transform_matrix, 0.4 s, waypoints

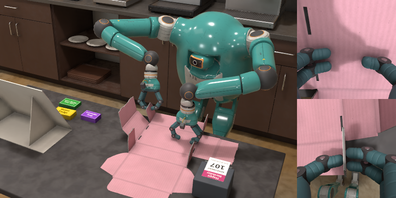R 443 -138 52, 36 17 -92, 5 -98 -17, 2, tips 0 -12 130, 12 7 131, -12 7 131. L 526 71 3, 1 0 -100, 6 -100 0, 45, tips 0 31 130, 12 -31 131, -12 -30 130. Base. Camera 1756 504 910, -79 -39 -48, -45 89 1
right matrix: 0.933 0.049 0.356 0.443 -0.014 -0.985 0.173 -0.138 0.359 -0.166 -0.918 0.052; gripper: 0.002; thumb: 0.000 -0.012 0.130; index: 0.012 0.007 0.131; middle: -0.012 0.007 0.131
left matrix: 0.998 0.064 0.010 0.526 0.064 -0.998 0.005 0.071 0.010 -0.004 -1.000 0.003; gripper: 0.045; thumb: 0.000 0.031 0.130; index: 0.012 -0.031 0.131; middle: -0.012 -0.030 0.130
base: 0.000 0.000 0.000

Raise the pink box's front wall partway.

right matrix: 0.940 0.092 0.329 0.446 0.098 -0.995 0.000 -0.128 0.327 0.033 -0.944 0.055; gripper: 0.000; thumb: 0.000 -0.004 0.124; index: 0.012 -0.001 0.126; middle: -0.012 -0.001 0.126
left matrix: 0.998 0.066 0.005 0.524 0.066 -0.998 0.004 0.072 0.005 -0.004 -1.000 -0.007; gripper: 0.052; thumb: 0.000 0.035 0.132; middle: -0.012 -0.038 0.134
